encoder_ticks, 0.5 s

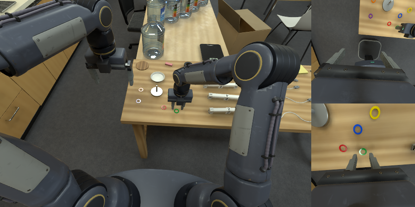R joints -18 48 -4 93 -23 46 33, 494 -84 44, 0 0 -100, 0 -100 0, 37. L joints -22 12 -3 92 -18 84 23, 412 171 308, 0 0 -100, 0 -100 0, 110. Torso joints 514. Camera 45 5 697, 58 3 -82, 6 -100 0
1842,2597,2004,3109,1781,2574,2421,37,1795,2181,2019,3091,1838,3003,2307,110,514

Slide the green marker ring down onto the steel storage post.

1858,2637,2002,3101,1781,2543,2415,33,1795,2181,2019,3091,1838,3003,2307,110,514
